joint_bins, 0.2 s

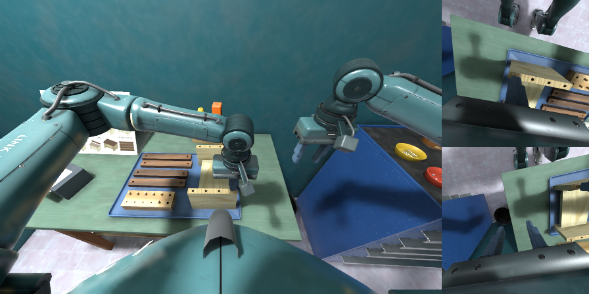R joints 78 59 -65 122 92 -105 62, 377 -237 250, 1 0 -100, -1 100 0, 46. L joints 92 10 -98 107 89 -82 96, 341 -37 160, 1 -1 -100, 3 100 -1, 0. Torso joints 409. Base. Head 0 45. Camera 110 0 559, 71 0 -71, 0 -100 0

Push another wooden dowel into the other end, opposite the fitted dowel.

128 128 128 128 128 128 128 106 124 128 125 126 125 131 127 0 128 128 128 128 128 128
